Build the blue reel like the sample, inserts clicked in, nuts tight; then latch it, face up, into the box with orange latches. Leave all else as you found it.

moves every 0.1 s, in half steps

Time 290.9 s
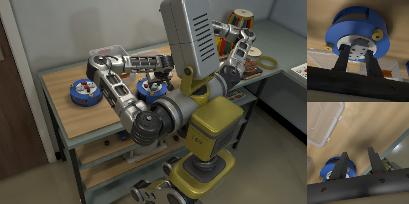C542 R553681536500600500598500482043e623641527 L518697499483588544407500464033e463637444

hold
hold
hold
L498496499
L498492499
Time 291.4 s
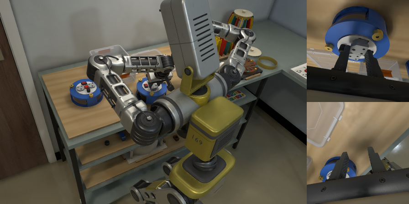C542 R553681536500600500598500482043e623641527 L518696499483588544407500464033e463637444

L500492500
hold
hold
hold
L500504500
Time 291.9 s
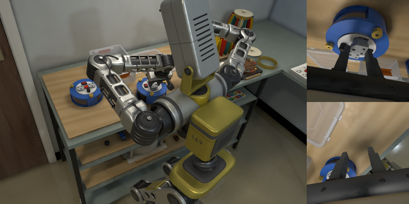C542 R553681536500600500598500482043e623641527 L518695499483588544407500464033e463637444

L500508500497498500500
L500512500
L500512500
L500514500
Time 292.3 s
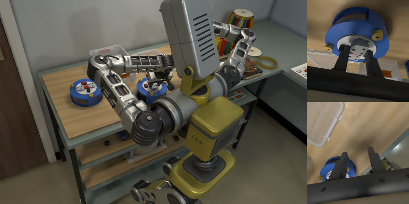C542 R553681535500600500598500482043e623640527 L518697499483588543407500463033e463637444

L500500500
hold
hold
hold
